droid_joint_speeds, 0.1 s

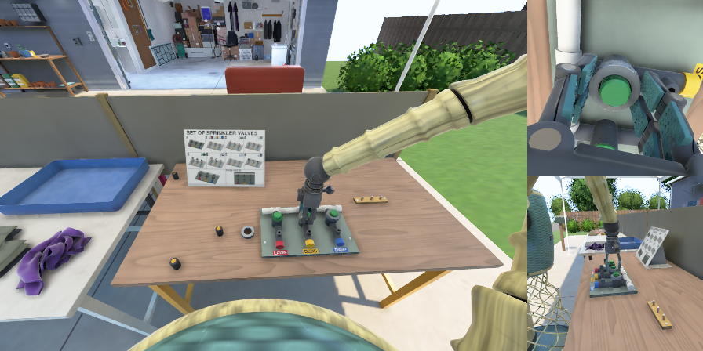R joints 134 33 30 128 -76 -45 166, 569 -177 81, 1 0 -100, -100 10 -1, 51. Torso joints 608. Base. Head 0 41. Camera 135 -1 665, 76 -1 -65, -1 -100 0

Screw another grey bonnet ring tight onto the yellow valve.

[-0.02, 0.03, 0.03, -0.01, 0.04, -0.05, -0.33, 0.45, 0.000, 0.000, 0.000, 0.00, 0.00, 0.00]
